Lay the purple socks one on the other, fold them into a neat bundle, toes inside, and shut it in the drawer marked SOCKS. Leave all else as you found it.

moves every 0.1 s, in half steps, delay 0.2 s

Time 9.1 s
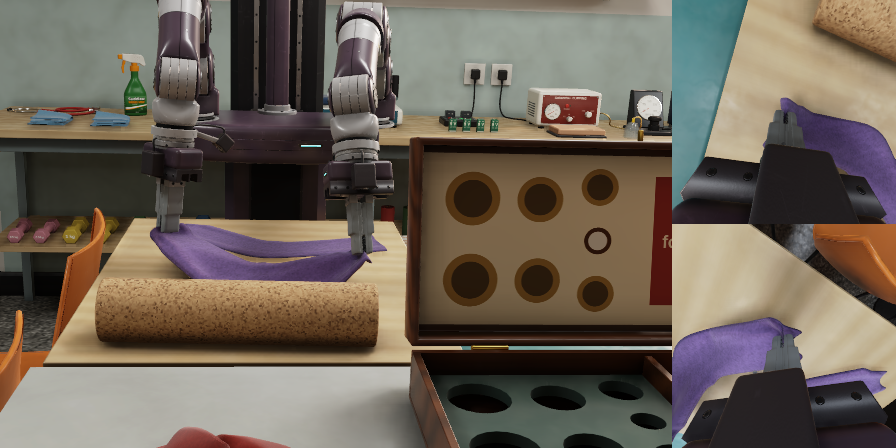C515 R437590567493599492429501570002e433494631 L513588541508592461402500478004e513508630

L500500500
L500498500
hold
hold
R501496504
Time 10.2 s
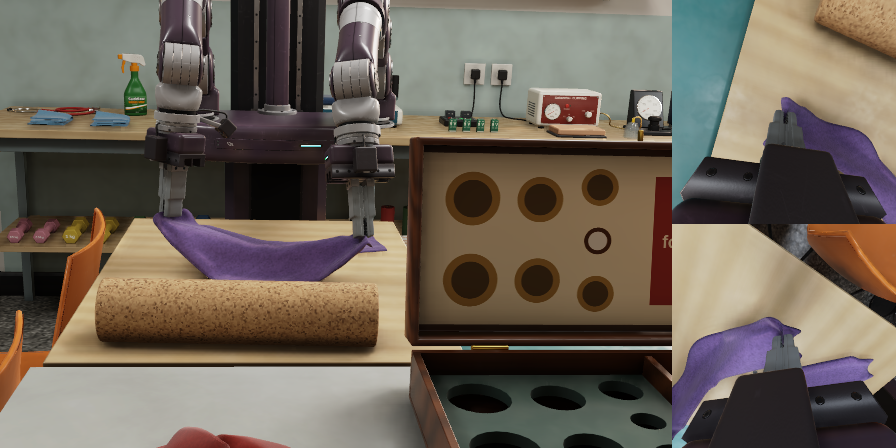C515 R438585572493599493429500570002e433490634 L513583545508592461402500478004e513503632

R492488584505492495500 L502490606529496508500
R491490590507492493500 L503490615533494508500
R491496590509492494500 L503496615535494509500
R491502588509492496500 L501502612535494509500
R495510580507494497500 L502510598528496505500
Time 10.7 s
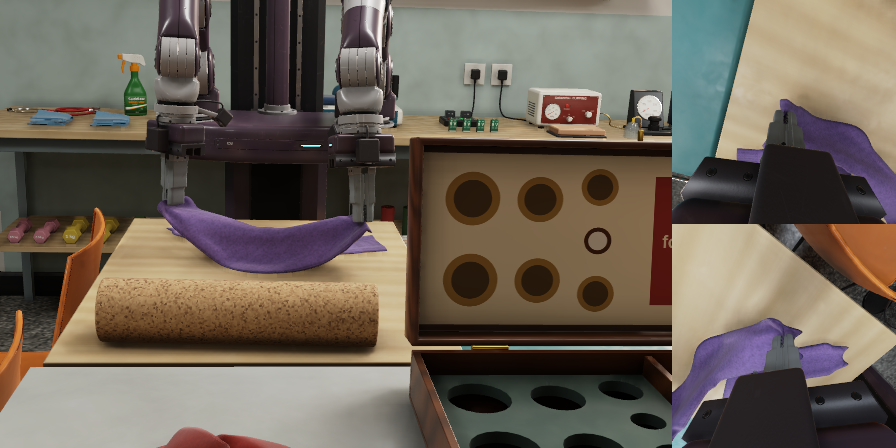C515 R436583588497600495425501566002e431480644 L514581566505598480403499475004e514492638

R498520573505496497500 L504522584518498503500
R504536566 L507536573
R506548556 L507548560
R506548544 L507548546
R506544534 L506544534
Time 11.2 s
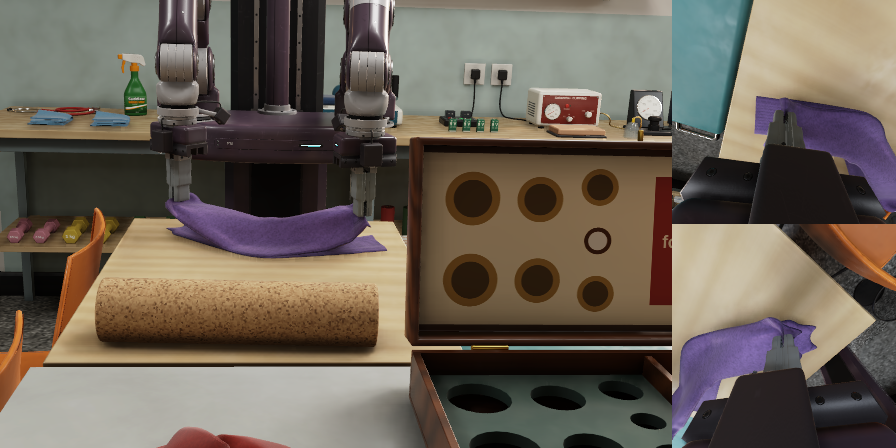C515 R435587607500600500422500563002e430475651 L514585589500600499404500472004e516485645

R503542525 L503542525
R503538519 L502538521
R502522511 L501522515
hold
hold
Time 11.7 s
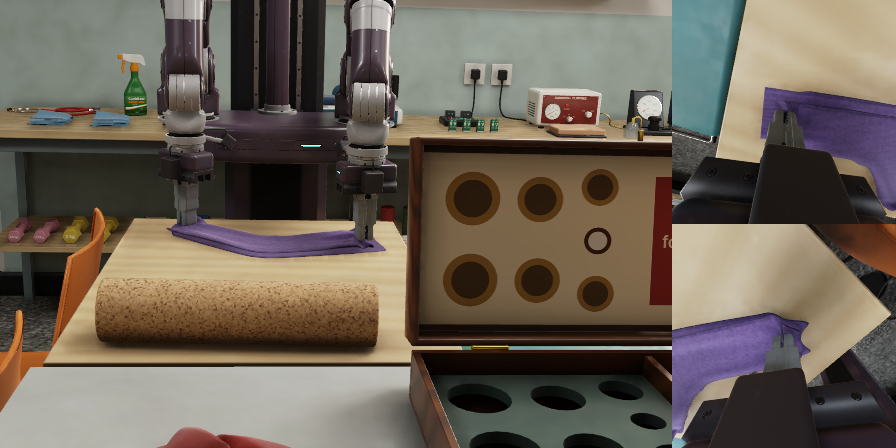C515 R436601618500600500422500563002e432480647 L516600599500600500404500472004e517488644

hold
R500500502
hold
L500500500
hold
L500500500
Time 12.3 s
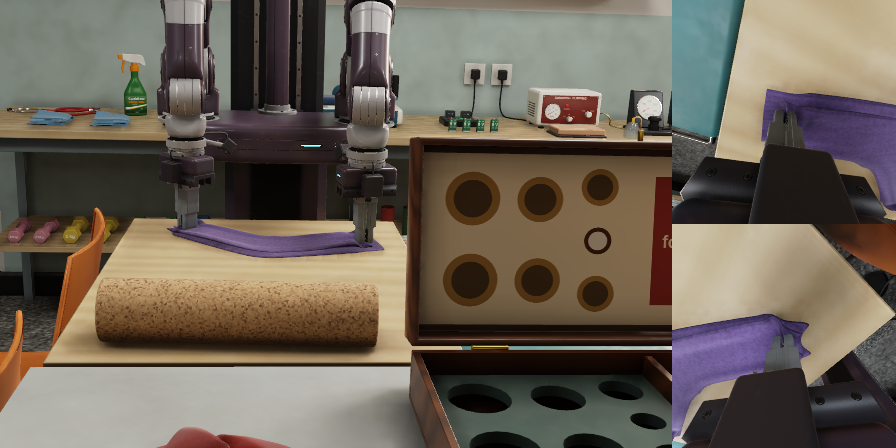C515 R436602618500600500422500563002e432481647 L516600600500600500404500472004e517489644

hold
hold
R500498502500500500510
R499500504500500500504
R497502504500500500504 L504502503500500500512
R493502507 L507502503
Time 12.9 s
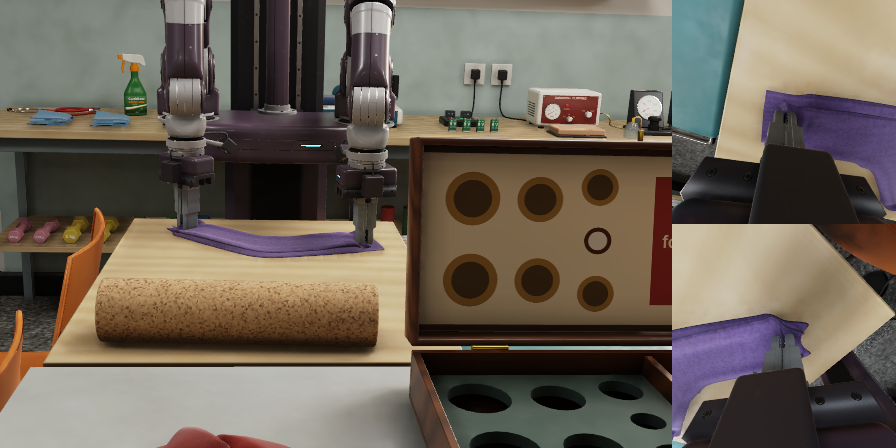C515 R436602618500600500422500563012e432481647 L516600599500600500404500472004e517489643

R490500508500500500516 L511500504500500500526
R488500512 L515498507
R488502512500500500514 L515498507500500500513
R488502512 L515500505
R488498512 L513498505
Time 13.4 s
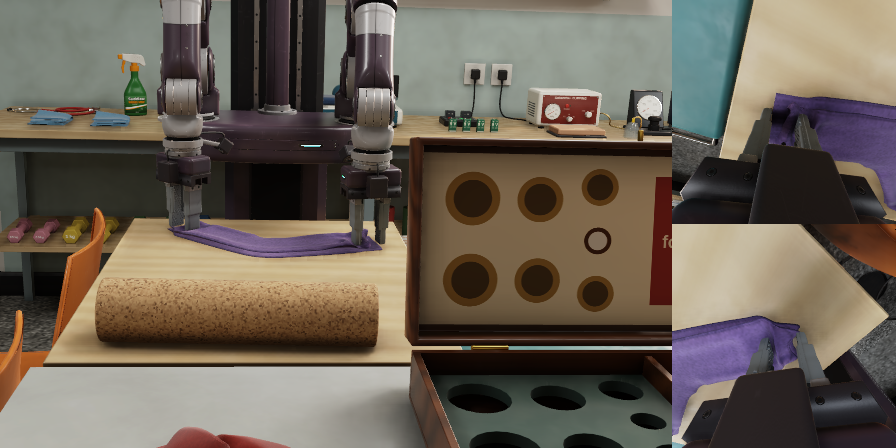C515 R435602619500600500422500563032e431480648 L518601600500600500404500472033e518489644

R492484509 L507484503
R500470500500500502496 L502468502
R517470487 L489466504
R531478475 L479470502500500500503
R524488480 L484482499
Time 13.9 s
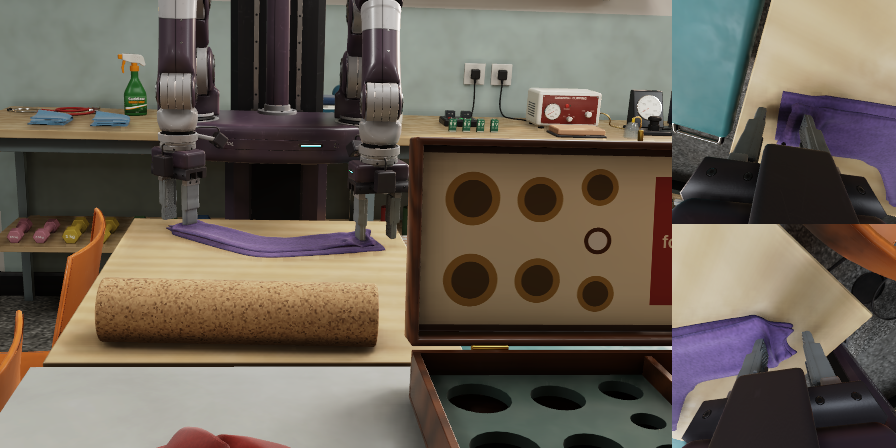C515 R432599621500600500422500563042e429478650 L521598601500600500404500472046e520486645

hold
hold
R500498502
hold
hold
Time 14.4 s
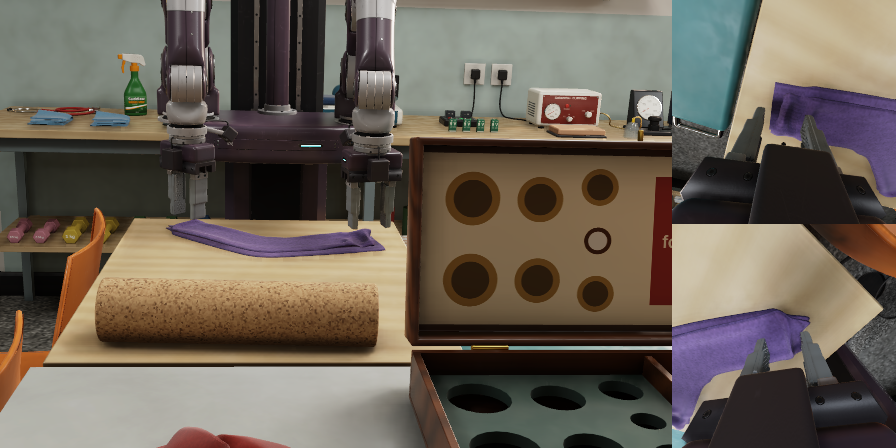C515 R437596618500600500422500563042e432477651 L518594601500600500404500472049e518484647

R502502502 L498502502
R504514503499500496500 L491516504499500504500
R508526501497500493500 L483530505497500506500
R506528501497500495500 L485534505497500506500
R504524501496500497500 L491530504
R502514502 L497518504
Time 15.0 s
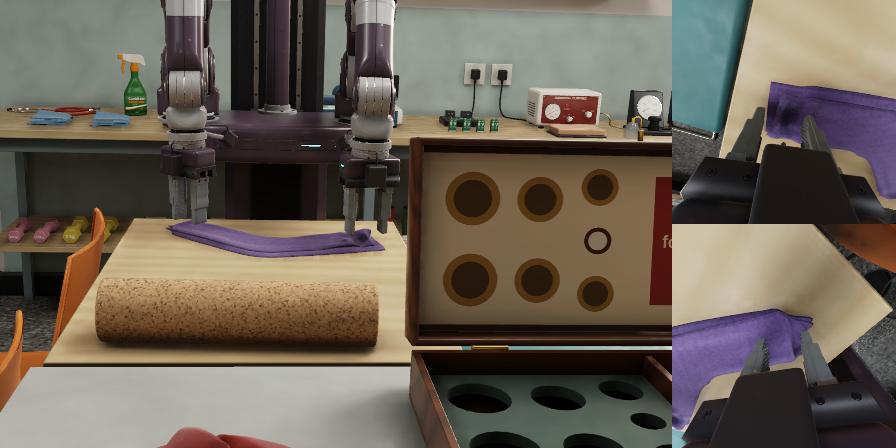C515 R438600618502600499422502563042e432479649 L516598601498600499404498472049e518486646

R502508502498500500497 L498508502
R502506502500500500490 L498508502
R502504502500500500505
R502504500500500498509 L500506502
R500506502500500498490 L498506502500500502487
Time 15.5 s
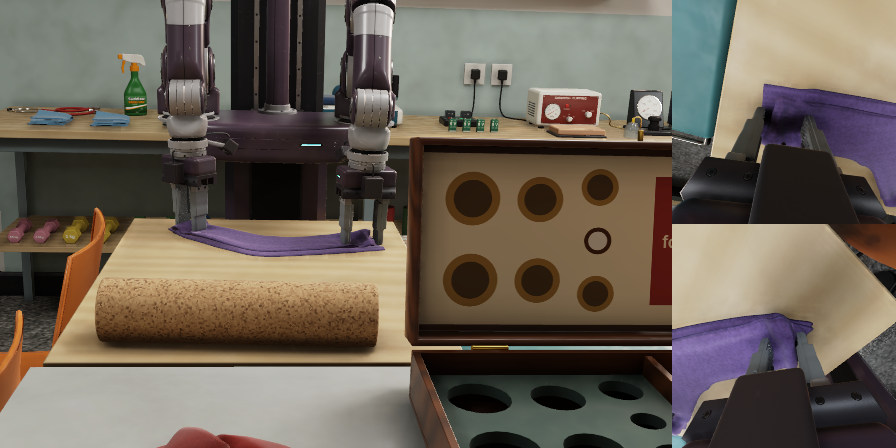C515 R438602618503600497422504562033e432481647 L515602601497600498404497472049e517489644

R502506498500502500490 L494506501
R507504495500500500490 L490504500500500500477
R509504494500500500490 L488504500
R509504494500500500490 L488506500502500500490
R509502494500500500490 L486506499502500500490
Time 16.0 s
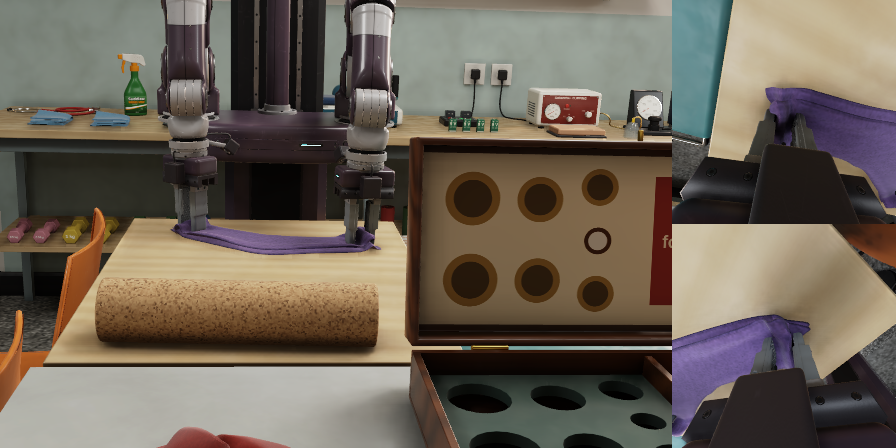C515 R439602617503600498422504563025e432481647 L514602601497600498404496472024e517489644

R509504496500500500492 L488504498500500500493
R509504494500500498494 L488504498500500500493
R509504494 L488506500
L492506500
hold
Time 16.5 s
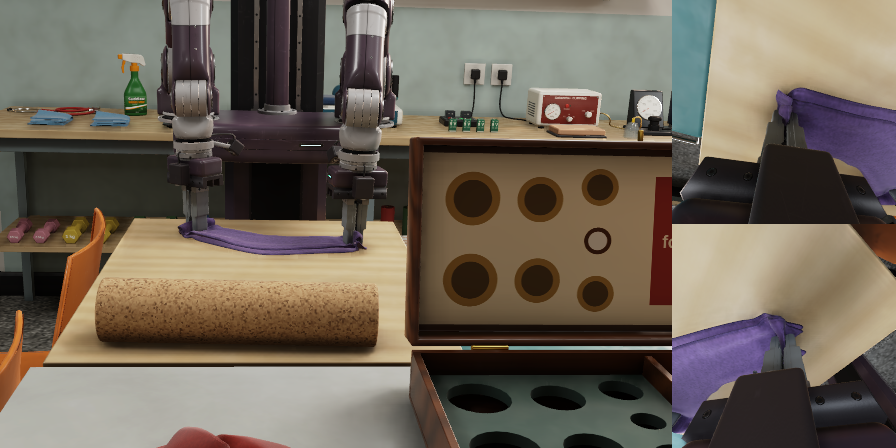C515 R441602615503600498422504563007e434482646 L511602600497600498404496472007e515489643

hold
hold
R509476494
R519448485
R531436477498496500500
R542438471498492500500
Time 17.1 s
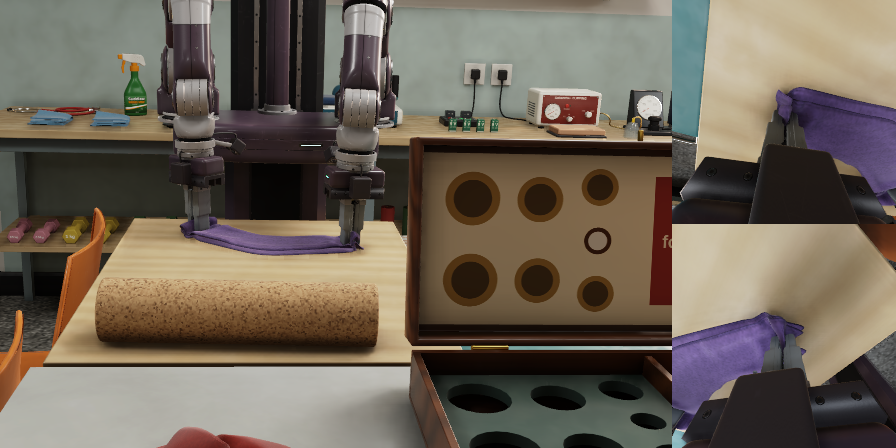C515 R443600614504600498422504563006e434481647 L510602600497600499404496472007e515489643

R557448460499482496500
R568460452497472493500
R574478455497466493500
R577496460497464493500
R577518468496464491500
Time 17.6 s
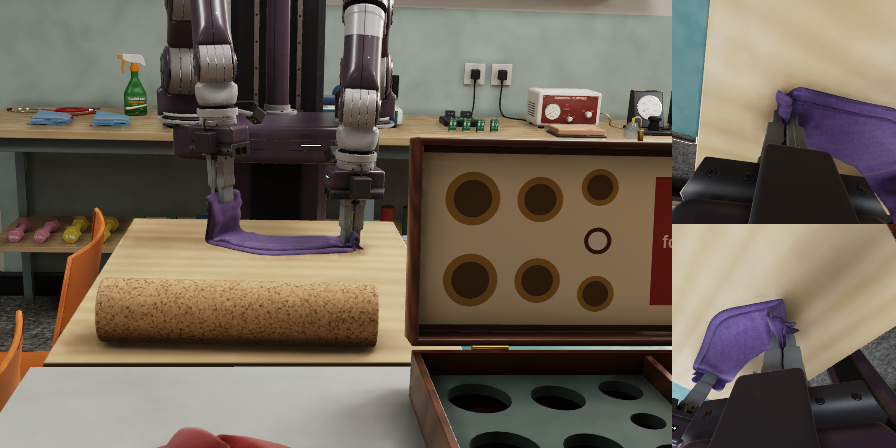C515 R456586604506600497415507552006e439476651 L510602600496600499404496472007e515489643

R571536481496466491500
R557538489495474493500
R542536492497486495500
R534536492499494496500
R528532493498498498509
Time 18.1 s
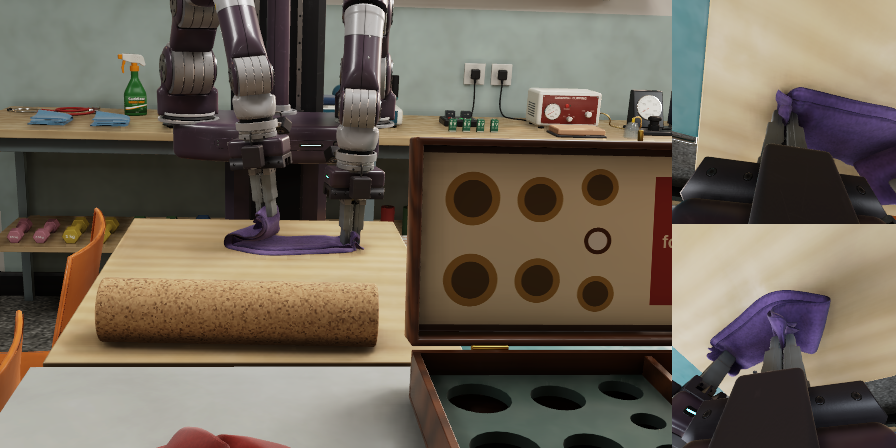C515 R475591597513599497404513523006e448485644 L510602600496600499404496472007e515489643

R519520497
R508506500498500500508
R502498500
R500492502500500498500
R491470502
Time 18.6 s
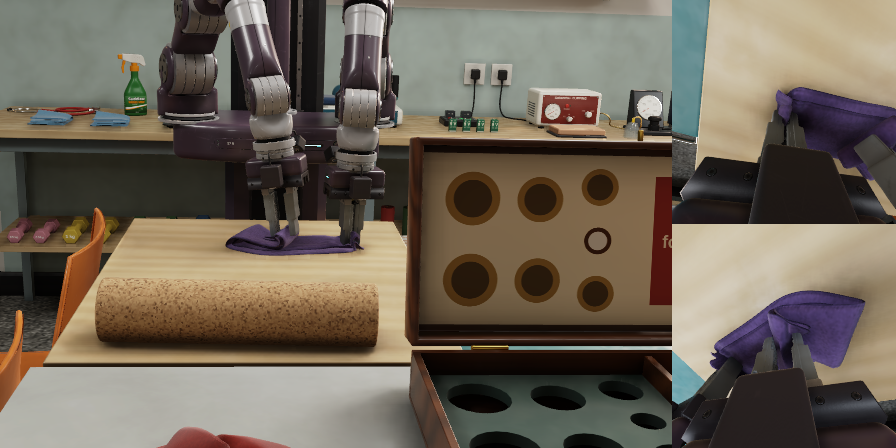C515 R482598595514599497403514520023e452491641 L510602600496600499404496472007e515489643

R477448504500500500500
R449448509501500504500
R423462510502500509505
R404474510502500511500
R398484511502500511503
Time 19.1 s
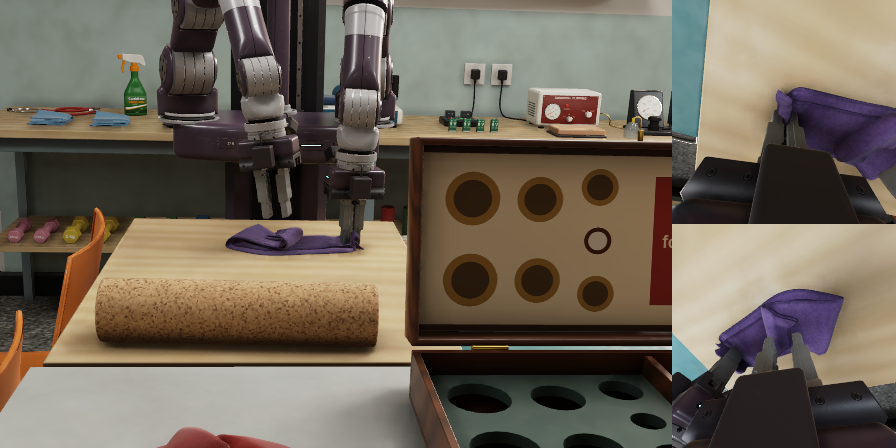C515 R478590595514599496403515520023e448484645 L510602600496600499404496472007e515489643

R398488511504500513500
R398488511504500513500
R406488513502500511500
R419488511502500511500
R452494505
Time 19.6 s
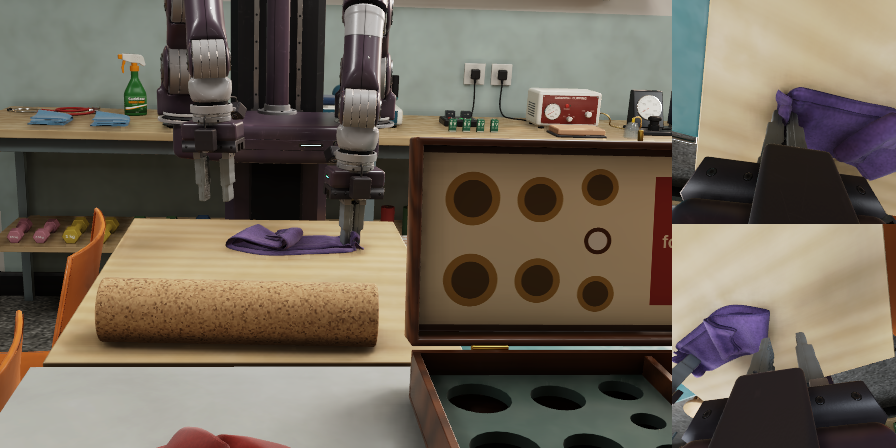C515 R452584598505600498402506520031e436478648 L510602600496600499404496472007e515489643

R485498501501500504503
hold
hold
hold
hold
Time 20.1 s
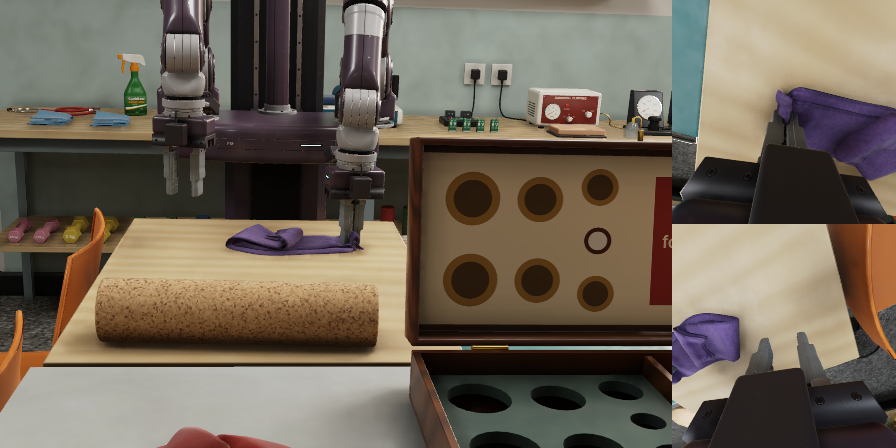C515 R439583600500600500402500520034e431476649 L510602600496600499404496472007e515489643

hold
hold
R498500498
hold
R500500500
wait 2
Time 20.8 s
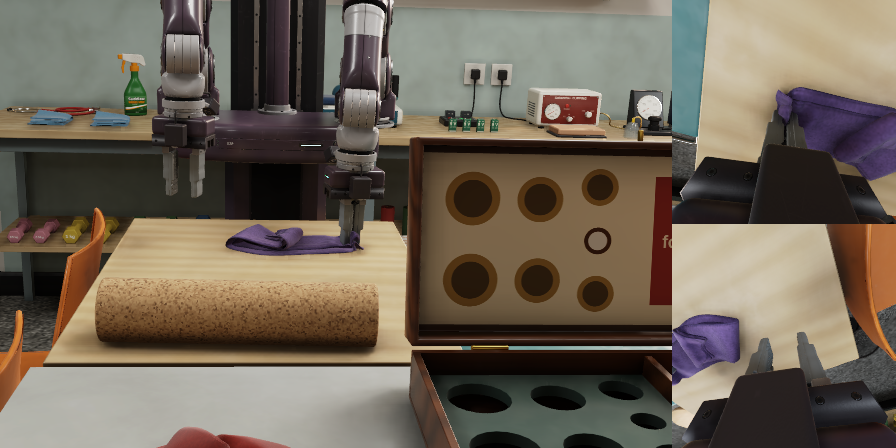C515 R438583599500600500402500520034e431476649 L510602600496600499404496472007e515489643

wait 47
R491498506500486500500 L488478500
R482498511500470500500 L476452496
R477498514500462500500 L465440493500502500500
R475496516500460500500 L453442491500506500500
R475496516500458500500 L438450486500516498500
R475498516500458500500 L426460484500524498500
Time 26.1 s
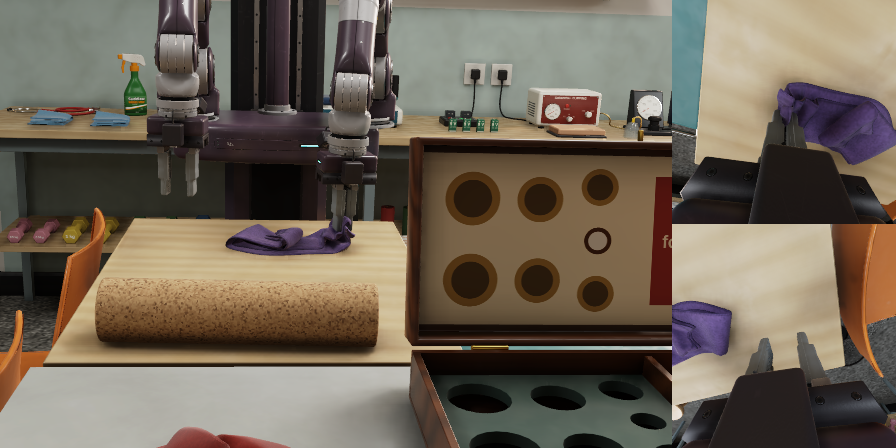C515 R435583601500600500400500501034e430475650 L505593599496600499404496473007e512485647

R475498516500458502500 L419474485500528498500
R475498514500460502500 L421486489500532498500
R477498516500460500500 L429504499500534498500
R477496516500458500500 L440520505500532498500
R477496516500458502500 L454528507500522500500
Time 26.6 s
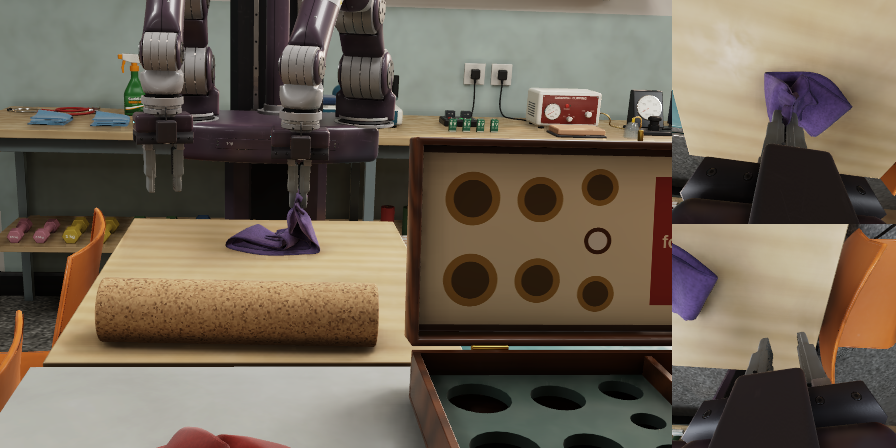C515 R428582605500600500408500462034e426473653 L485584595499600500400499495007e501484648

R477498516500458502500 L464528505500512500500
R477498514500458500500 L471530505
R475498514502460500500 L475530505500502502512
R477498514502460502500 L485518505
R477496516500458502500 L493504503
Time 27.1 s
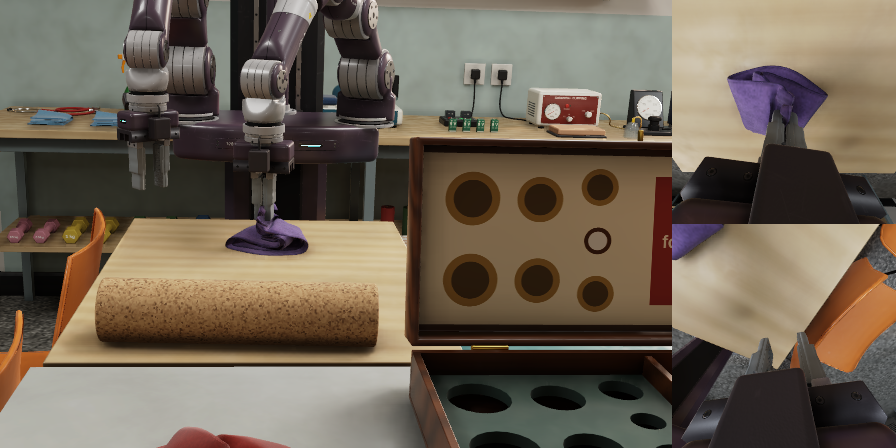C515 R421582609501600499431500428034e423472656 L472591596501600500401501513007e493491646

R477496516500458502500 L479500504
R477496514500460502500 L458504508
R477498514500462500500 L448506508
R481498513500466500500 L448504508
R490498508500480500500 L449500509500502500500
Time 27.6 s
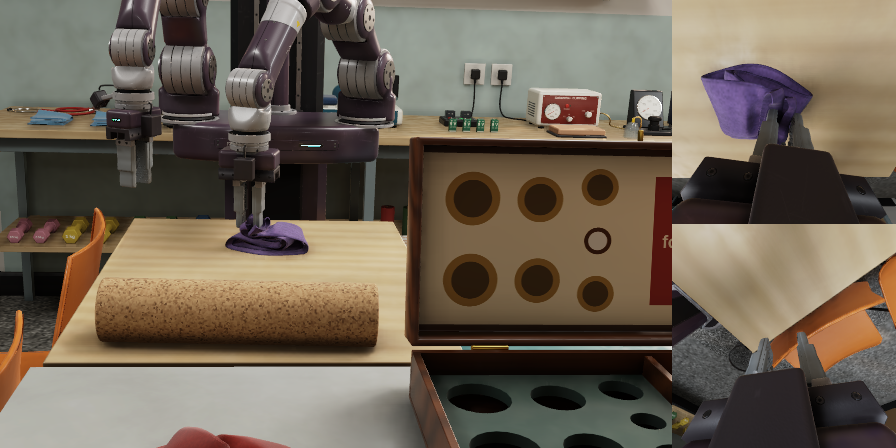C515 R414581612500600500464500407034e420471658 L465594597500600500401500514019e489494645

L458492508500508500503
L487474504500524502500
R502498502500500502500 L518460501500540502508
L529468499500556502500
L529482497500568500510
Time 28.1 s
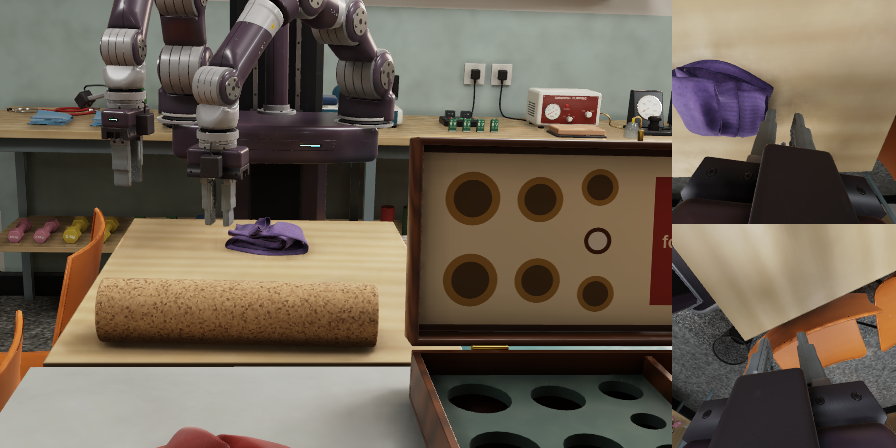C515 R411582614501600500480500402034e418470659 L453593598500600500403500522022e483496647

R502498500 L531492496500572500500
L535496497500574500509
L537496497500574500500
L537496499500574500510
L537494497500572500500
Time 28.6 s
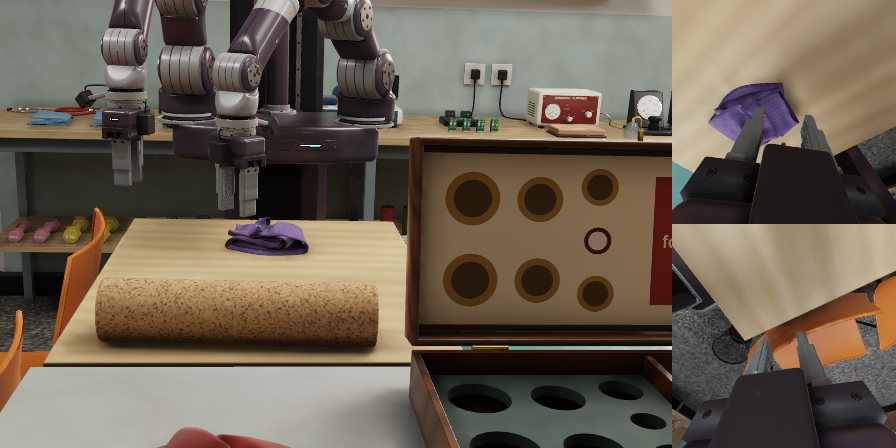C515 R411582614500600500480500402034e418470659 L462588597500600500435500576049e489491648

L537494497500572500507
L533496498500566498500
L527496499500556498500
L518498499500532500500
hold
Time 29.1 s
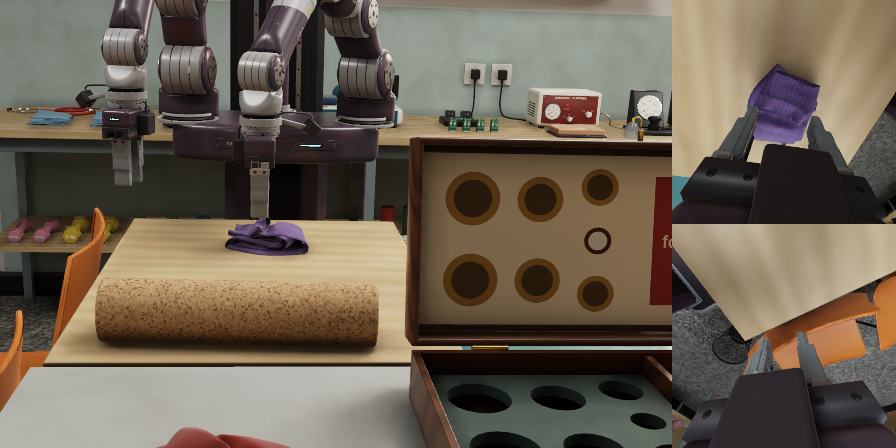C515 R412581614500600500480500402034e418470659 L471587596500600500499500600066e494488647

L502498502
L500498502500500500500
hold
hold
L502498502
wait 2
R502496502 L501498504
hold
L502498502
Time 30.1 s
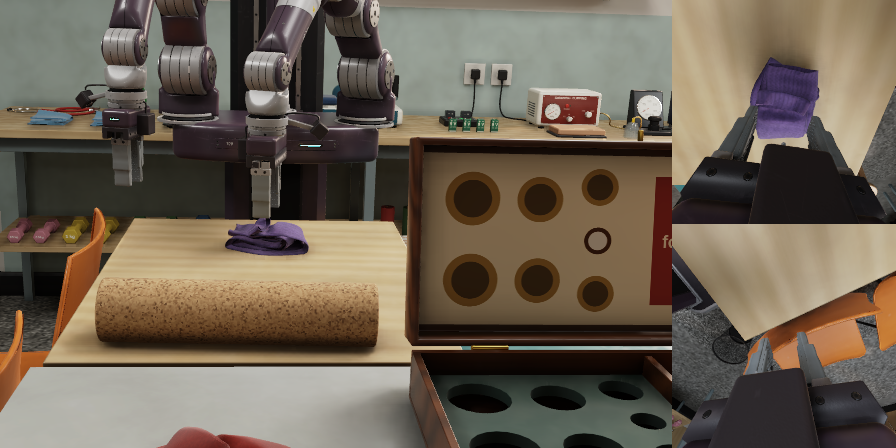C515 R412581614500600500480500402034e418470659 L474587596500600500513500599066e495488647

hold
hold
L519508496500500500479
L532518490500500500464
R504498503 L530524491
L520526494
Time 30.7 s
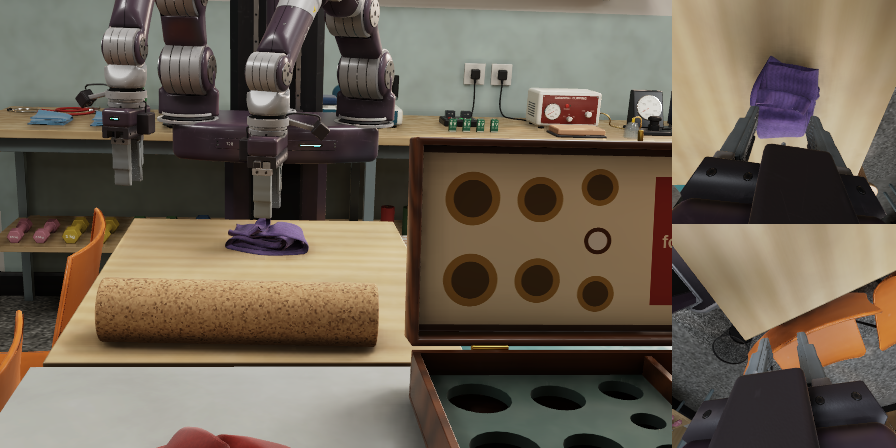C515 R412581614500600500480500402034e418470659 L474587596500600500513500599063e496488647

L496524501
L470520507
L456510506
L452504507
L454502507
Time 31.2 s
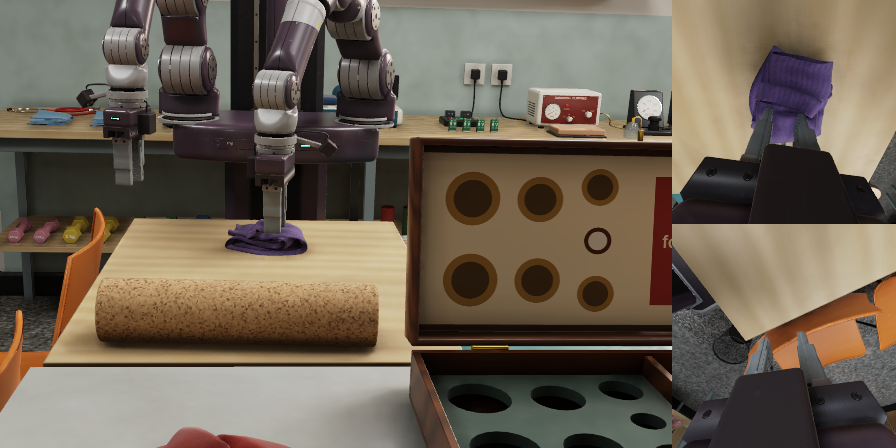C515 R412581614500600500480500402034e419470659 L477594594500600501513499599030e495493644

L456500508
L462490507
L475476505500500502515
L507462503
R502498502 L540454502500500500531
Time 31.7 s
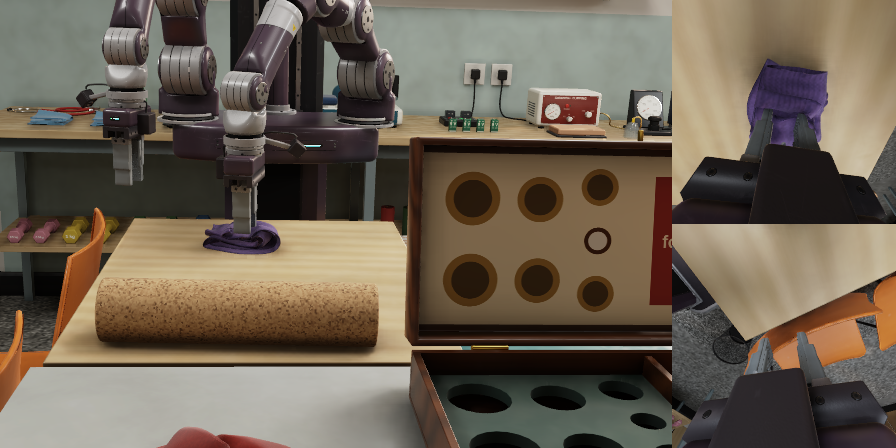C515 R412581614500600500480500402034e419470659 L463595595500600500513500599030e488495645

L561466499
L563482500
L540492502
hold
hold
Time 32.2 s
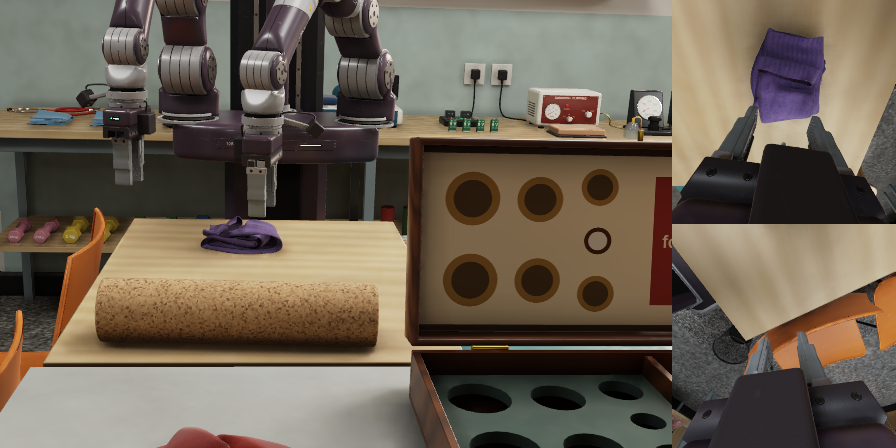C515 R412581614500600500480500402034e418470659 L473587595500600500513500599066e495488647

hold
L481504504
L460510509
L451512511
L455510510
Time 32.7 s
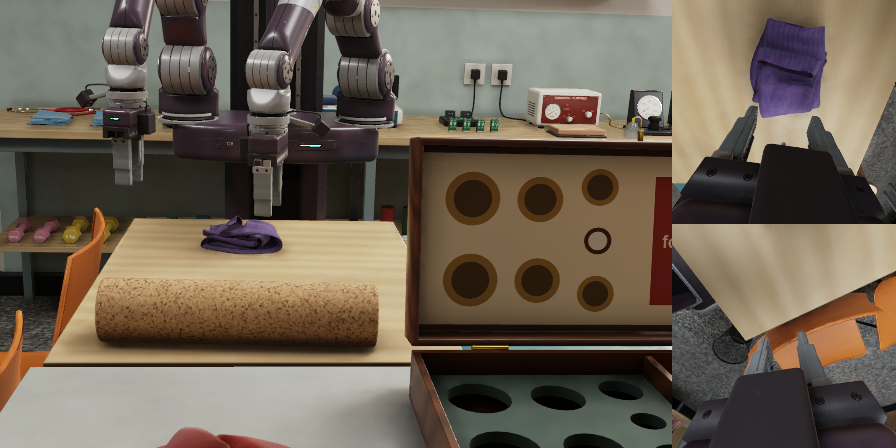C515 R412581614500600500480500402034e418470659 L473587596500600500513500599066e495488647

L474506507
hold
hold
hold
L502502502
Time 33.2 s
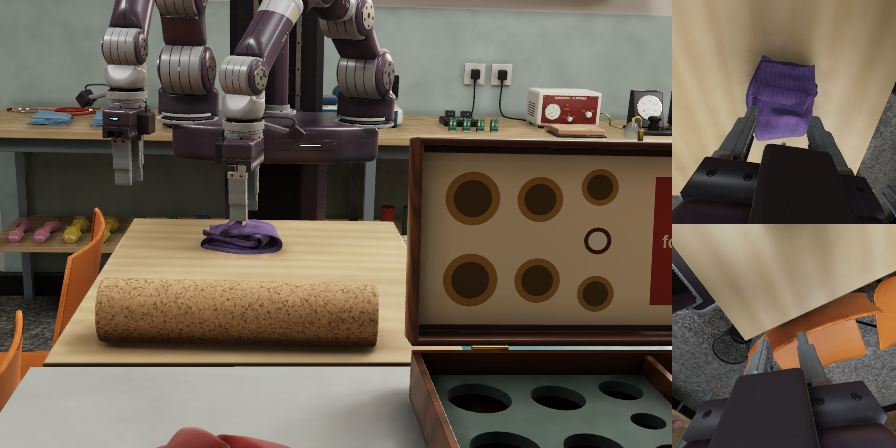C515 R412581614500600500480500402034e419470659 L464589597500600500513500599066e489491647

L503520507
L502538509498498500500
L503542507
L503536507
L501522504
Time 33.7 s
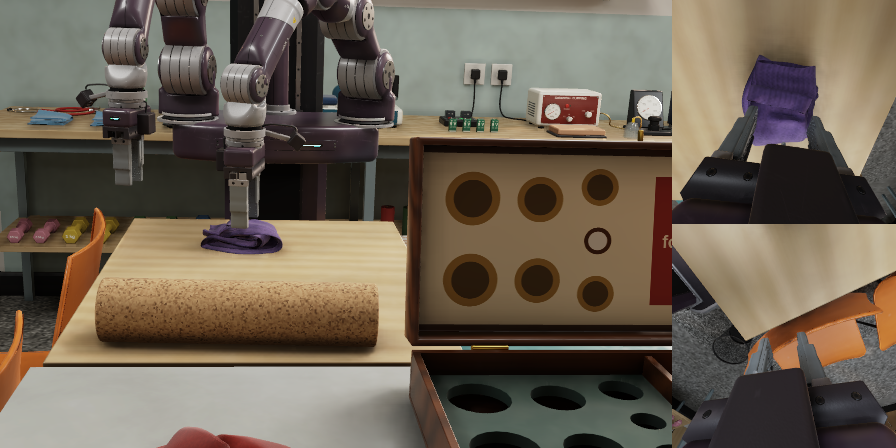C515 R412581614500600500480500402034e418470659 L464594598500600500513500599066e489493646

L502510502
L502506502
hold
hold
L501504504502502500490
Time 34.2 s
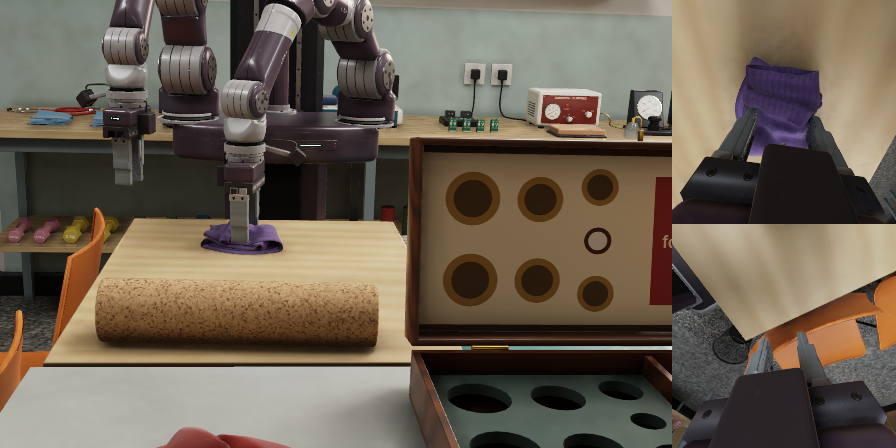C515 R412581614500600500480500402034e418470659 L464599598500600499512501599066e488496645

L502504502
L502504500502500500490
L502504500502500500490
L504504503502500500490
L504504503502500500490
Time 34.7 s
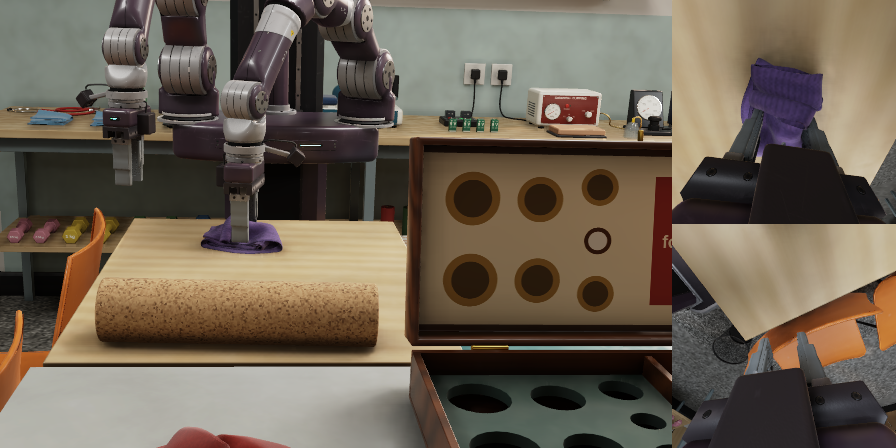C515 R412581614500600500480500402034e418470659 L464599598500600499513501599051e488496645

L502506502502500500490
L502506500502500500490
L504504501502500500490
L504504501502500500490
L502506500502500498490
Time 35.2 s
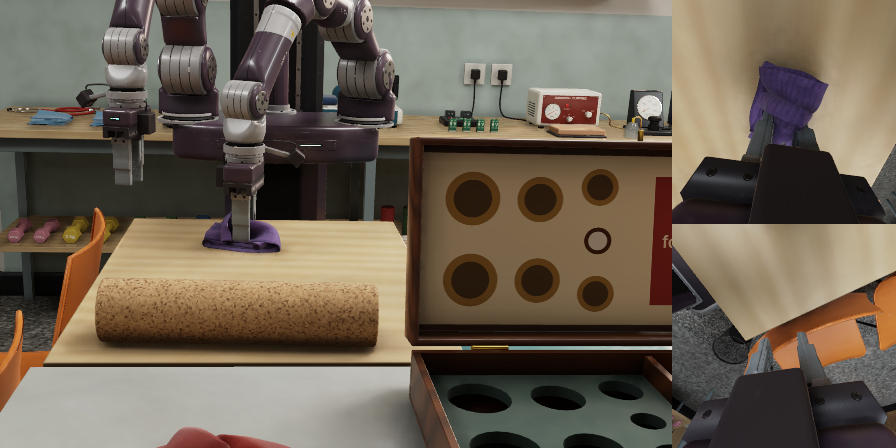C515 R412581614500600500480500402034e418470659 L464599597499600499513501599025e488496644

L502506500502500498490
L504504501500500500491
L504506501500500500492
L504506503500500500492
L504504503500500500492
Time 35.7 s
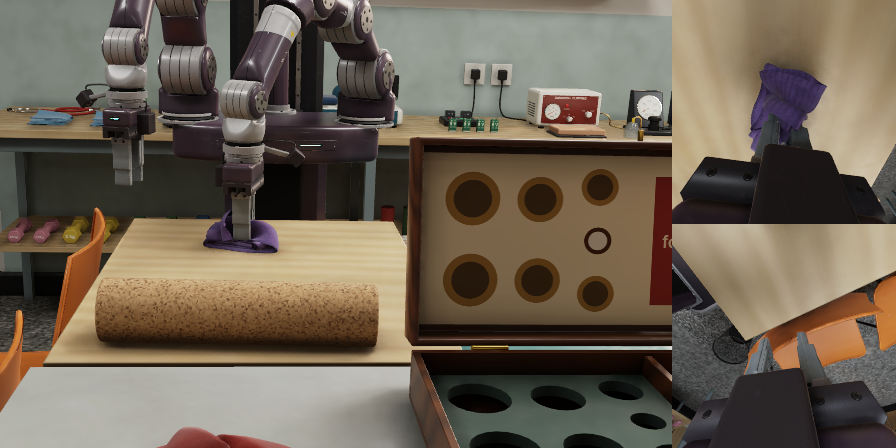C515 R412581614500600500480500402034e418470659 L464599596500600499513501599016e488497644

hold
hold
L504480503
L506454503
L513438505502498500500
L526436511502496500500
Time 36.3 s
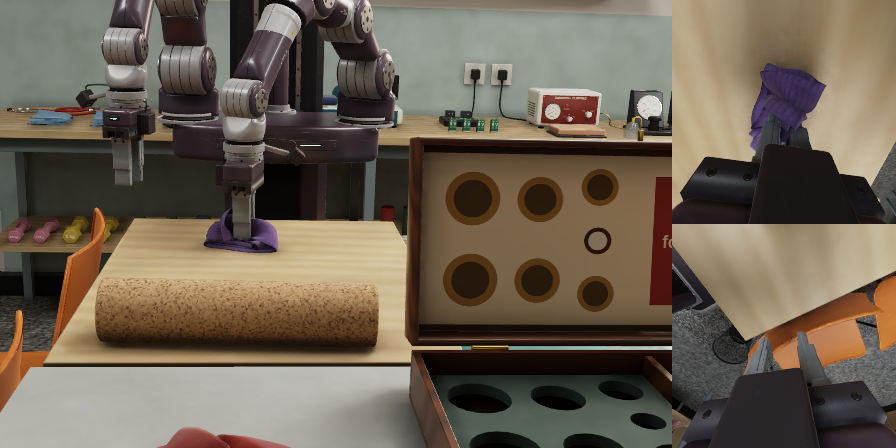C515 R412581614500600500480500402034e418470659 L464597596500600499513501599015e488496645

L551450520502490498500
L574470526502484498500
L586482529502480500500
L586488529502482498500
L578490527502484498500
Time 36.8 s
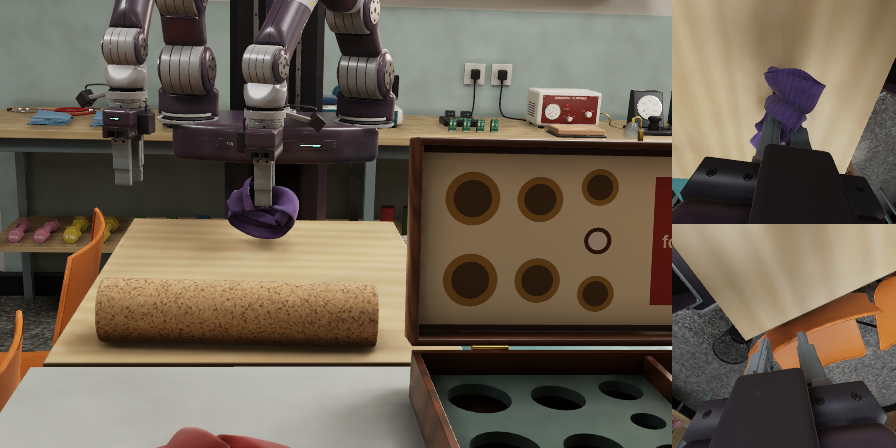C515 R412581614500600500480500402034e418470659 L472585599500600500508500600015e496484651

L563490524500486498500
L536494515
L513498507500496498500
hold
hold
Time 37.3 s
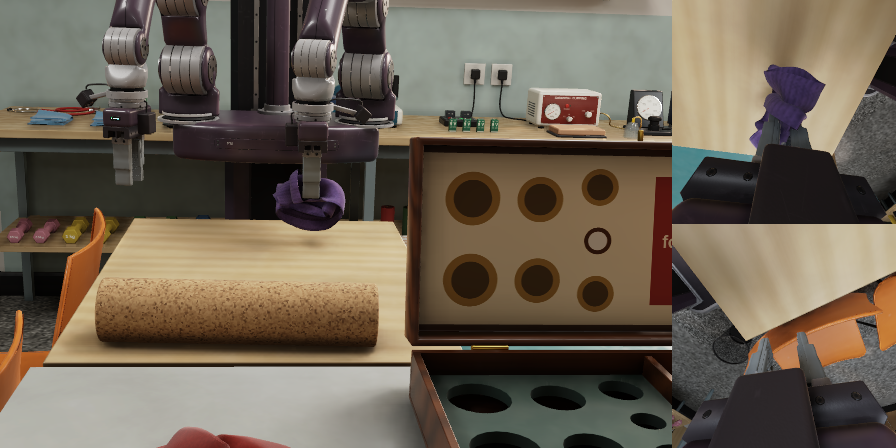C515 R412581614500600500480500402034e418470659 L492582606500600500494500600015e506478655

hold
hold
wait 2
B497502500
B489506500
B479510500
